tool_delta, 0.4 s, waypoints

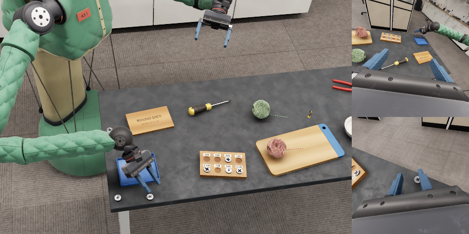R -8 1547 906, 56 62 -54, -69 0 -72, 40. L 212 1351 1476, -24 34 -91, -97 -7 23, 110. Camera 1611, 4 78 62, 100 -5 0

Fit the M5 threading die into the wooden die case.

R486514503498500502500 L500500501
